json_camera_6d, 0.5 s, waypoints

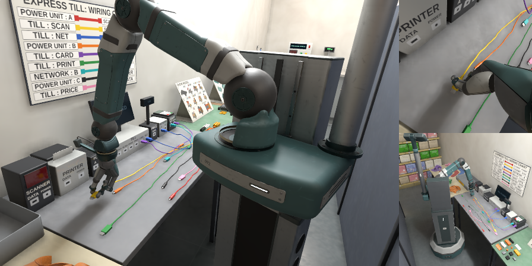R -333 211 820, -26 94 -24, 25 31 92, 0, tips 50 51 113, 20 44 120, 5 37 70. Base. Camera 1343, 5 -93 -36
{"arm": {"position": [-0.333, 0.211, 0.820], "rotation": [-0.932, -0.177, 0.316, 0.253, 0.307, 0.918], "gripper": 0.000, "thumb": [0.050, 0.051, 0.113], "index": [0.020, 0.044, 0.120], "middle": [0.005, 0.037, 0.070]}, "base": [0.000, 0.000, 0.000]}

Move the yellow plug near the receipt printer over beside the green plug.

{"arm": {"position": [-0.290, 0.235, 0.751], "rotation": [-0.912, -0.196, 0.361, 0.290, 0.314, 0.904], "gripper": 0.000, "thumb": [0.047, 0.052, 0.114], "index": [0.020, 0.045, 0.119], "middle": [0.006, 0.037, 0.071]}, "base": [0.000, 0.000, 0.000]}
